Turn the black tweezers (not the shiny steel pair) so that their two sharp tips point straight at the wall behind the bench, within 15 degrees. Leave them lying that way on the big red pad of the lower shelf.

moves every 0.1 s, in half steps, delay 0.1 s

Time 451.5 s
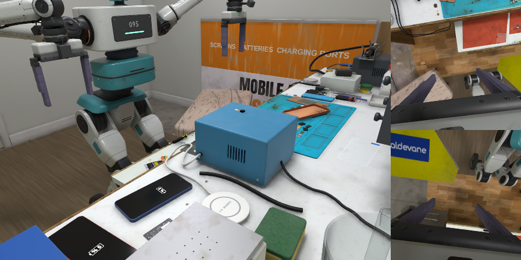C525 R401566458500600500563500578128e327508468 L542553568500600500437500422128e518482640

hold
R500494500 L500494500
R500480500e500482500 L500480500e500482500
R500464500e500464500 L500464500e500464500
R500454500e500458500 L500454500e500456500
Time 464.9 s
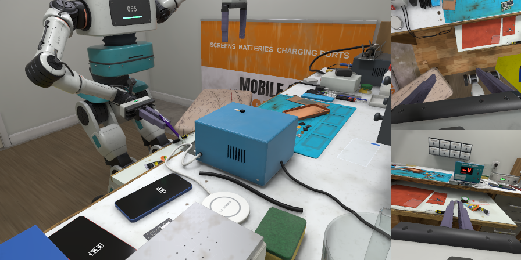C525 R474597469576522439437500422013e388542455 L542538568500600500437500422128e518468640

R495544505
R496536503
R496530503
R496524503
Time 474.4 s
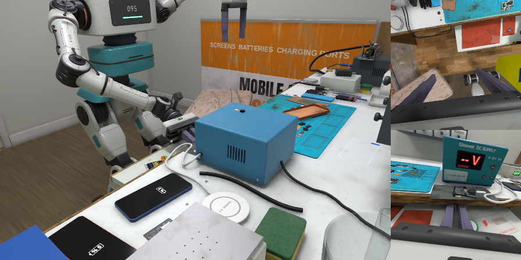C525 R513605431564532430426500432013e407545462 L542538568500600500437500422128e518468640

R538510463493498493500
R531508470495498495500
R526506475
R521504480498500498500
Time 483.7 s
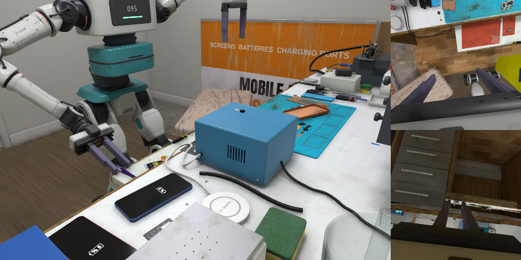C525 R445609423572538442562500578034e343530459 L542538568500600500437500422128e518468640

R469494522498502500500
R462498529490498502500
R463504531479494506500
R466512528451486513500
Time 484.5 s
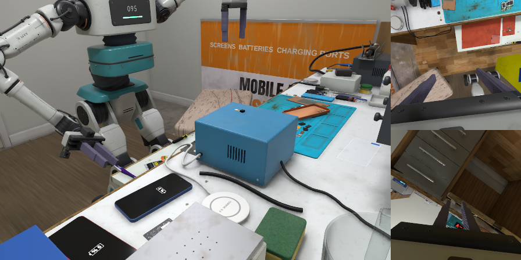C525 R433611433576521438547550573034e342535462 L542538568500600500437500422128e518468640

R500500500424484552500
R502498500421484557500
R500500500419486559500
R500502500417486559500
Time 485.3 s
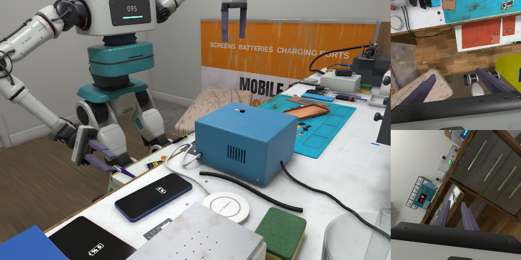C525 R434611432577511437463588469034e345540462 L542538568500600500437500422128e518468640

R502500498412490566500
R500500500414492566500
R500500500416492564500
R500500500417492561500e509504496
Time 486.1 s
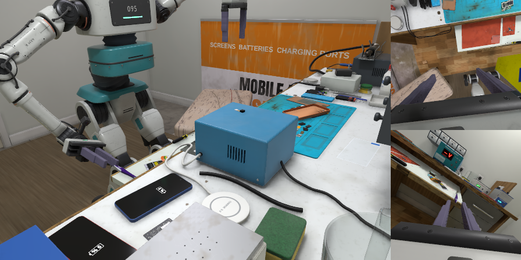C525 R434611432577505437447449432034e348542462 L542538568500600500437500422128e518468640

R500500500437496548500
R500500500443498545500
R500500500450498539500e508500497
R500500500457498534500
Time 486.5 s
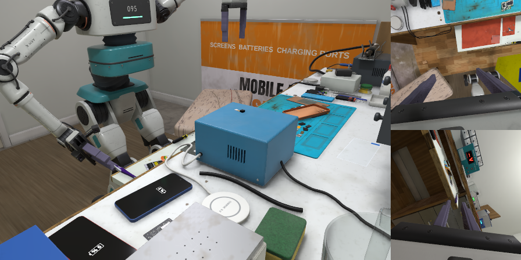C525 R434611432577504436476409466034e348542462 L542538568500600500437500422128e518468640

R500500500462498529500
R500500500471498521500
R500500500480500516500
R502500500489500508500
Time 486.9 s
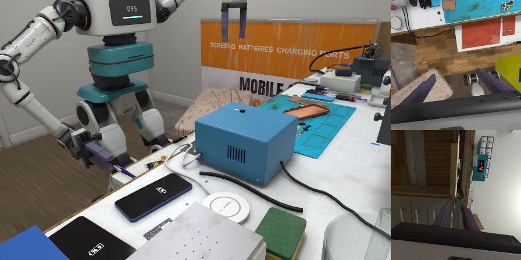C525 R434611432577503437498400493034e349542462 L542538568500600500437500422128e518468640

R504500497496500503500
R511500492
R518500487500500500500
R523500482
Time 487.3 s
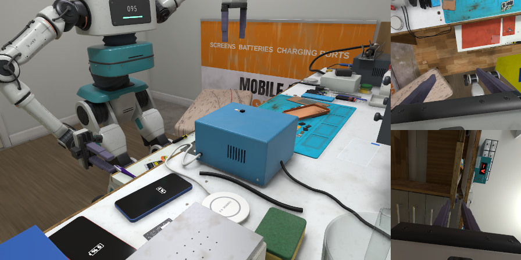C525 R435611431577503436502400498034e350543461 L542538568500600500437500422128e518468640

R523500480500500500466
R514500487
hold
hold
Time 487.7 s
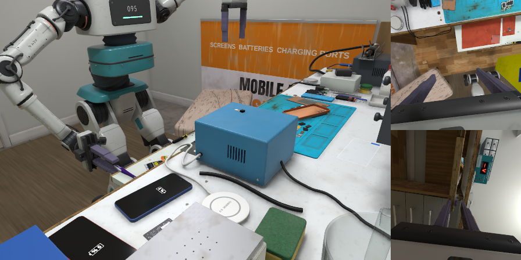C525 R439611428577502436502400499020e352544461 L542538568500600500437500422128e518468640

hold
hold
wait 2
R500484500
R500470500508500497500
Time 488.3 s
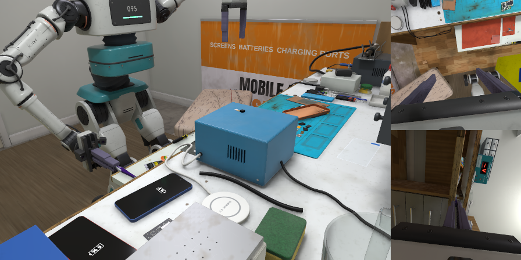C525 R439611428577502436502400498006e352544461 L542538568500600500437500422128e518468640

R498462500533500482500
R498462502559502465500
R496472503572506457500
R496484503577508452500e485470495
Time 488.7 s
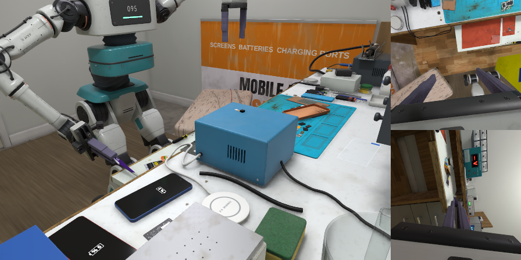C525 R439603428577509437484407468008e347536459 L542538568500600500437500422128e518468640

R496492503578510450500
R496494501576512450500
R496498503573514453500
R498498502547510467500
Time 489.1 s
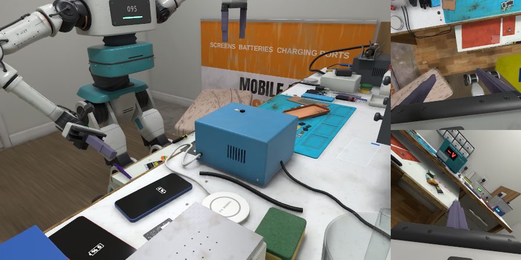C525 R438601429576516438451452427000e343530459 L542538568500600500437500422128e518468640

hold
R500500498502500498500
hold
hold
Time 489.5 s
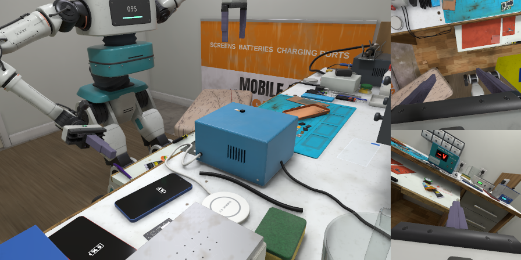C525 R438601429576517438445468423000e342529459 L542538568500600500437500422128e518468640

R500500500500500500534
hold
hold
hold
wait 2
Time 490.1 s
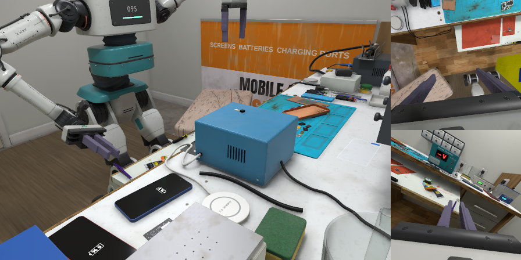C525 R438601429576517438445468423033e342529459 L542538568500600500437500422128e518468640

R500500500502502498500
R502506502510508490500
R505512503519516482500
R504518501522518478500
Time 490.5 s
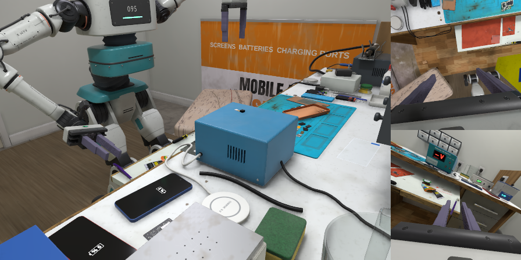C525 R438602429575517436440475424034e343530459 L542538568500600500437500422128e518468640

R502522498522516478500
R502526498519514480500
R502530498514510485500
R500526498507506493500
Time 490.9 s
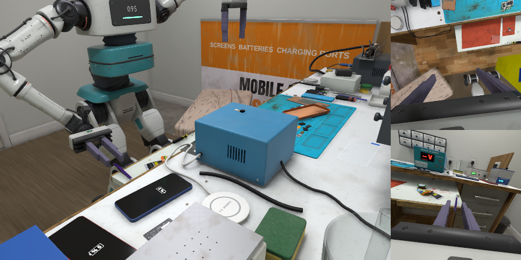C525 R439607429569516430429497429034e346537460 L542538568500600500437500422128e518468640

R500520500502502498500
R500512500
hold
hold
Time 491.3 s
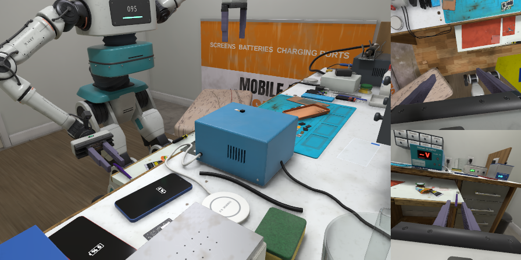C525 R438611428569515429428500431034e348541461 L542538568500600500437500422128e518468640

hold
R500500500500500500466
hold
hold
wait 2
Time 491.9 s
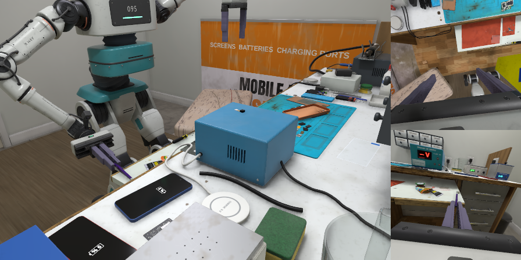C525 R438611428569515429428500431007e348541461 L542538568500600500437500422128e518468640

hold
hold
hold
R500500500500500500510
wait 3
R498500502
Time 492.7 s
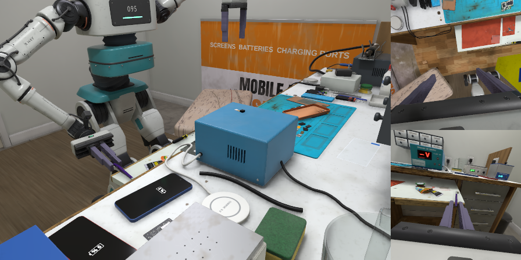C525 R438611428569515429428500431016e348541461 L542538568500600500437500422128e518468640

R497498505
R496498503500500500484
R498500500
hold
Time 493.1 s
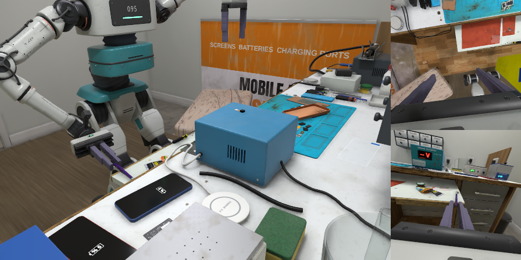C525 R438611429569515429428500431016e348541461 L542538568500600500437500422128e518468640

hold
hold
hold
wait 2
R501478506503498504500
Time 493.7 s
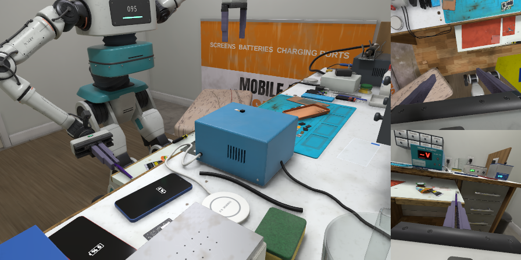C525 R438611429569515429428500431006e348541461 L542538568500600500437500422128e518468640

R507460517505496505500
R525458538505496505500
R546466563505496503500
R558476575505496503500
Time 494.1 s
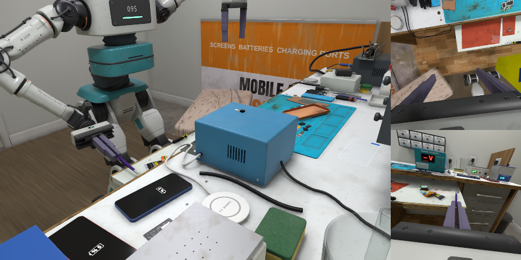C525 R440604434570520431430500429006e346536460 L542538568500600500437500422128e518468640

R562486576505494505500e534530498
R562490574505494505500e542532499
R564492572505492505500
R563494568503492504500
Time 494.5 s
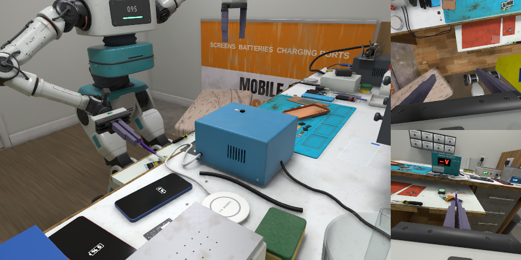C525 R454600450571525434432500427006e353543460 L542538568500600500437500422128e518468640

R567496559502494502500
R582500538502494502500
R592504516
R590508490500496500500
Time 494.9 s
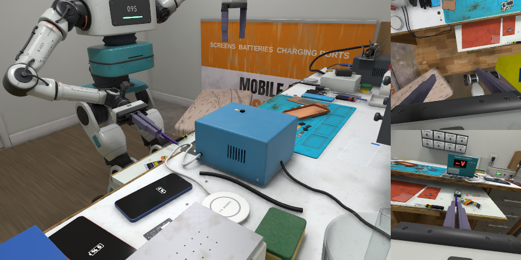C525 R470599462574528438436500423006e364552462 L542538568500600500437500422128e518468640

R584510467e557506498
R580512449e556498494
R581512443e555498498
R579512439e553496501
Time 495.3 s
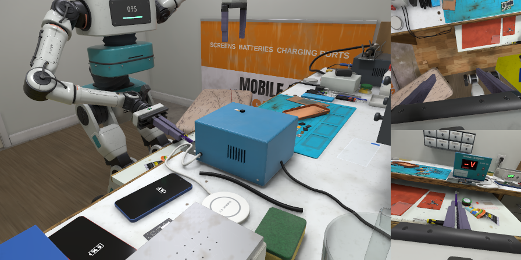C525 R491602454574527439437500423006e381555463 L542538568500600500437500422128e518468640

R573510440
R569510441
R567510441
R559508445502502500500
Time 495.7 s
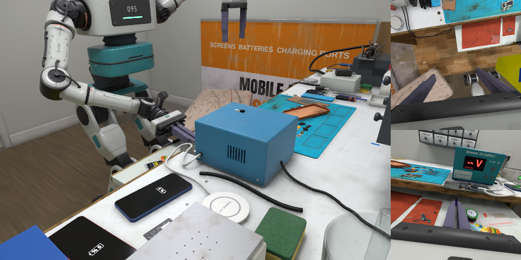C525 R506604443575527439437500422006e390555464 L542538568500600500437500422128e518468640

R554508450
R547510453498502498500
R541512456497502496500
R534512462497500494500
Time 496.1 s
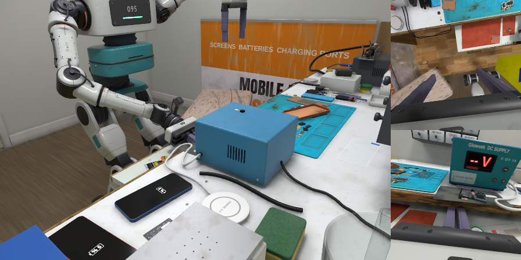C525 R519606432574527438436500423006e401555467 L542538568500600500437500422128e518468640

R528508465497500496500
R523506470498502498500
R520504474
R515504479500502500500
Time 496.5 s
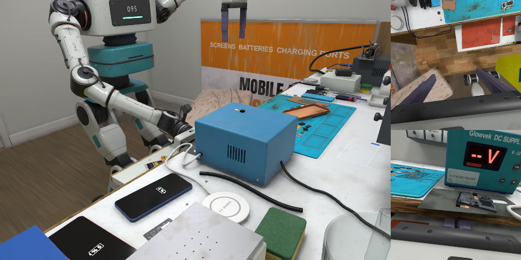C525 R526608424574523437435500424006e410555472 L542538568500600500437500422128e518468640

R509502482500502500500
hold
hold
hold
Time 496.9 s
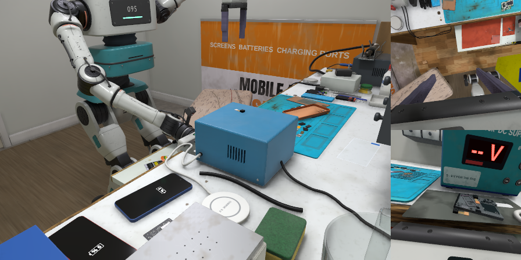C525 R528608420574523436435500424006e414555474 L542538568500600500437500422128e518468640

R503500493500504500500
R504500487500506498500
R500500490500508500500
R494500489500510502500
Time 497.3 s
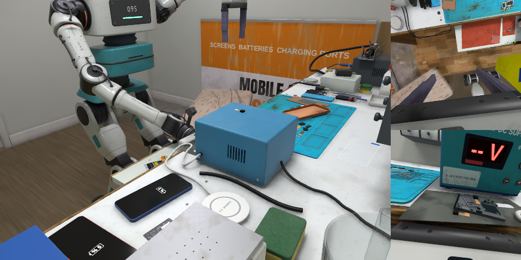C525 R528608420573522435434501425006e415555475 L542538568500600500437500422128e518468640

R494502491500510502500
R492502489502510502500
R492502489502510502500
R490500490500512500500
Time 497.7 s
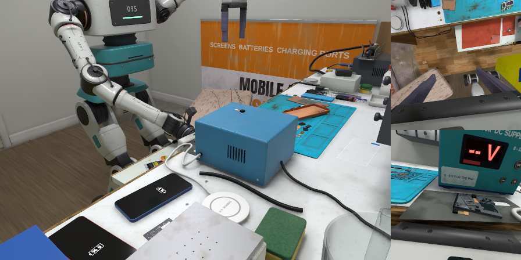C525 R527608419569522431430500429006e416556476 L542538569500600500437500422128e518468640

R486500488500514502500
R483502487502514502500
R481500487502516500500
R477500484502518500500
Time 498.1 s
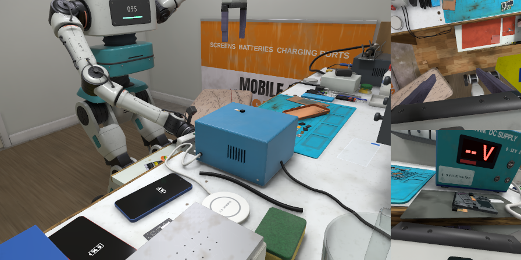C525 R524608418565522427425500434006e416556477 L542538568500600500437500422128e518468640

R475502484502520502500
R473500484502520502500
R471500485502520502500
R469500487502522502500
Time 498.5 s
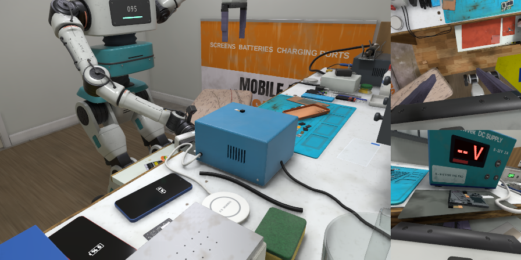C525 R519608416554522419417500445006e416558478 L542538568500600500437500422128e518468640

R470500489502522502500
R470500491502520502500
R470500491502518500500
R473500495502518500500
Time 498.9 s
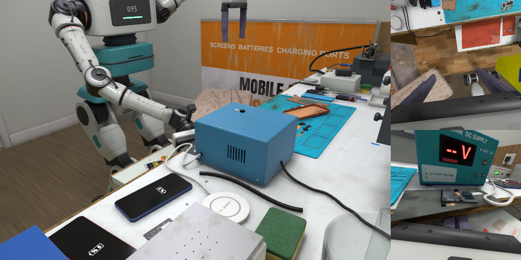C525 R513608415542523412410500456006e417558480 L542538568500600500437500422128e518468640

R477500498502516502500
R482500499502512502500
R486500498500508500500
R492500499500506500500
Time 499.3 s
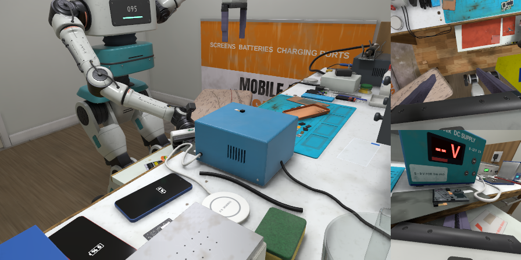C525 R507607414532525408405500467006e418559481 L542538568500600500437500422128e518468640

hold
hold
hold
R505500505498494500500e496496491
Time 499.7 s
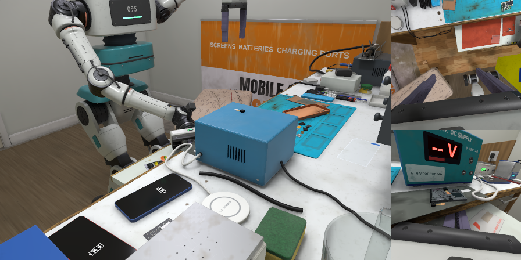C525 R507607414530525408405500469006e419559482 L542538568500600500437500422128e518468640

R506498513498488500500
R497492529500488500500
R484486548500486500500
R472482558500486500500
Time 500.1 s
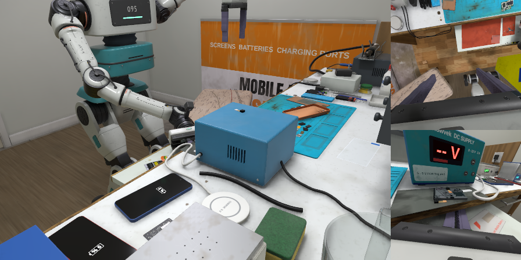C525 R507607418536524410407500463006e414559478 L542538568500600500437500422128e518468640

R462480562502484502500
R450480560504484501500
R438482554502484502500
R425486536500484502500
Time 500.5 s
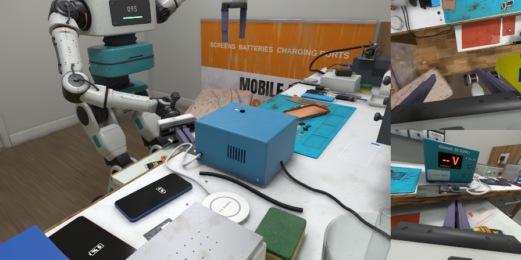C525 R499602431546527416412500452006e398560471 L542538568500600500437500422128e518468640

R411488516500484500500
R403492501500484498500
R401496491498484498500
R402502487495484497500
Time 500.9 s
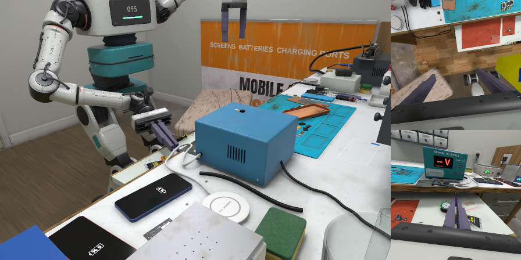C525 R480600436557528422419500441006e376556463 L542538568500600500437500422128e518468640

R402510485493484495500
R403514479493484495500
R406516476493486493500e432446494
R417518480493488493500
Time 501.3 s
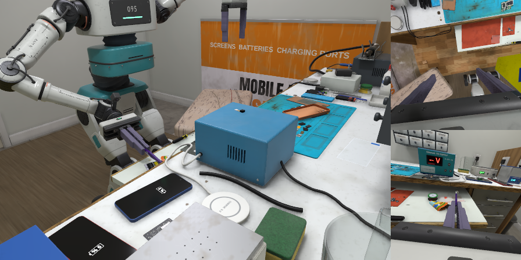C525 R458601433567523429427500431006e354544461 L542538568500600500437500422128e518468640

R428520482493492493500
R439522486495494493500
R452522490495496495500
R473512495
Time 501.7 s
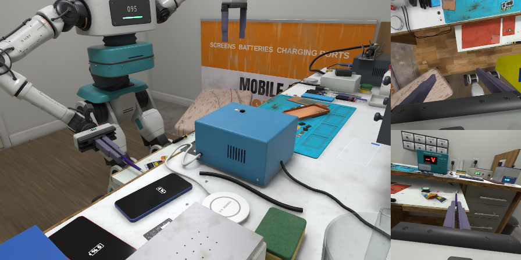C525 R442606430573516434433500426006e345538461 L542538568500600500437500422128e518468640

hold
R500500500
hold
R506500499
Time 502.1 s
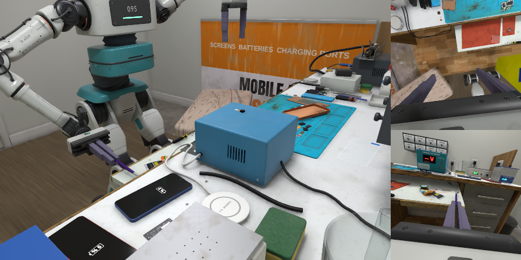C525 R438607429574514434433500426006e344538462 L542538568500600500437500422128e518468640

R533492494502494502500
R565486489505488505500
R580484484506488509500
R584486481506490509500
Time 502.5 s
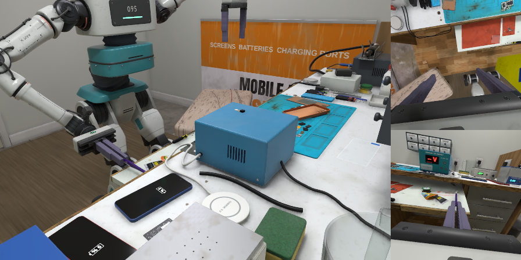C525 R448605427577518438437500422006e346538460 L542538568500600500437500422128e518468640

R589488474507490507500
R592490470507492507500
R591494466505494507500
R591498464503494506500e565514489
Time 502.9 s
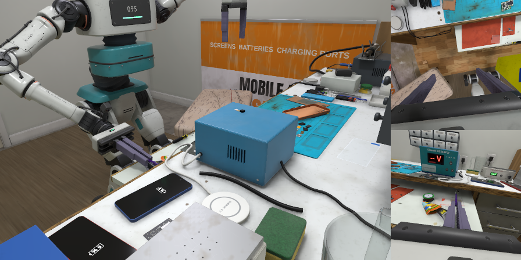C525 R468603421579525444442500418006e354539458 L542538568500600500437500422128e518468640

R585504463e570516492
R578508460
R572508459
R566508460
